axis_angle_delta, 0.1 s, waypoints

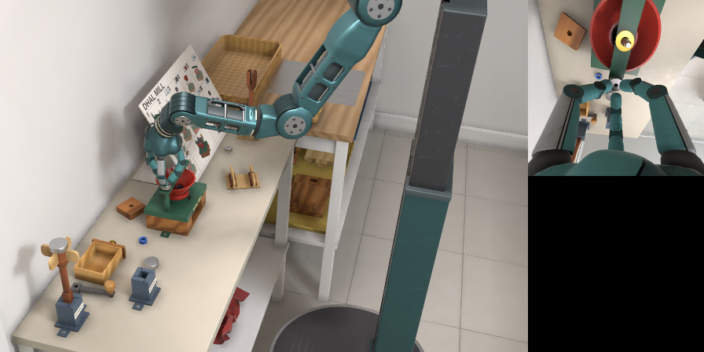R 540 147 175, -1 0 -100, -95 32 1, 14, tips 0 -16 152, 13 8 152, -13 8 153. Base. Camera -31 1494 1229, 18 -79 -58, -97 -25 4

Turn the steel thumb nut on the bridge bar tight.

position: 0.1 -0.1 -0.7; rotation: -0.01 -0.02 1.00 25.5; gripper: 1.4; thumb: 0.0 0.0 0.0; index: 0.0 0.0 0.0; middle: 0.0 0.0 0.0
base: 0.0 0.0 0.0
